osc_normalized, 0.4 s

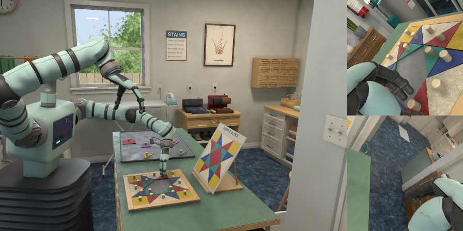R 499 -310 1286, 0 0 -100, 94 -34 0, 81, tips 13 -10 103, 18 89 104, 3 90 105. L 581 -25 924, 1 -8 -100, -6 99 -8, 26, tips 13 -20 104, 20 -58 105, 5 -59 105. Base. Camera 693 -1074 1447, -6 97 -23, 100 7 1

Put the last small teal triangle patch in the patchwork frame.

[0.000, -0.002, -0.001, 0.000, 0.000, 0.000, -1.00, 0.000, 0.000, 0.000, 0.000, 0.000, 0.000, 0.000, 0.000, 0.000, 0.033, 0.148, 0.195, 0.018, 0.006, 0.231, 0.19, 0.000, 0.000, 0.000, 0.000, 0.000, 0.000, 0.000, 0.000, 0.000, 0.000, 0.000, 0.000]
